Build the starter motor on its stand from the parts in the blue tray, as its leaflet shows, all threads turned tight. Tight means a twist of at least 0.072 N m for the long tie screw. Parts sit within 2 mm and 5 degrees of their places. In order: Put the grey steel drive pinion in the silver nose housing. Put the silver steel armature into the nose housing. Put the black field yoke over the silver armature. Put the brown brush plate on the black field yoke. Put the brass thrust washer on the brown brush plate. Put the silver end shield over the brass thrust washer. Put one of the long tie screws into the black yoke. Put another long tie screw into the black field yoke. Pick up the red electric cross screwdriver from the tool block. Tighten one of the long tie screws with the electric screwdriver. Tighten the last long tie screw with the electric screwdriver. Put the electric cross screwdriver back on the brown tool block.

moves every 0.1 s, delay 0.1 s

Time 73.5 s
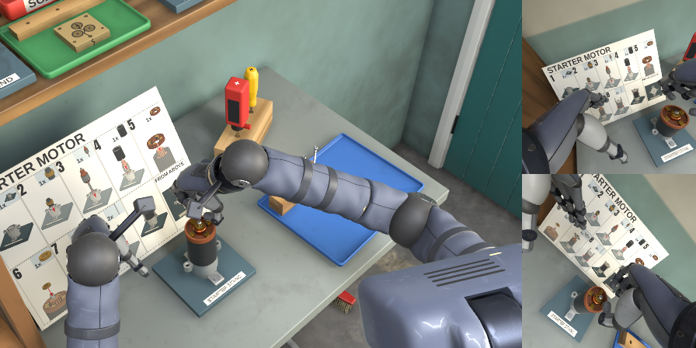C549 R476737435504600502420502560016t517525607i517569608m507543574r490540566l479539559e567720419 L444733412529592527569500427096t515512623i521394624m504394625r487393622l472396602e446745324

R500500500
hold
Rt500499501i500501502
Rt501494508i500508510m499501511
Rt501481517i501522517m498514535
Rt500470516i504531514m499537547
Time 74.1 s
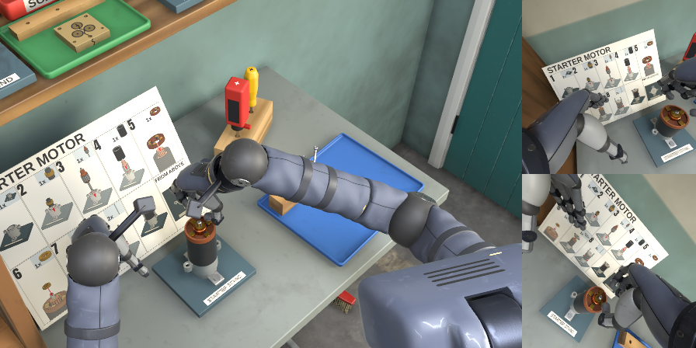C549 R476736435504600502420502560022t517522611i517574615m506543581r490540566l479539559e567720419 L445733412529592527569500427096t515512623i521394624m504394625r487393622l472396602e446745324

Rt501471508i506526506m501558538
Rt498481500i506513500m501545518
Rt498491498i504505499m501528502
Rm500512499
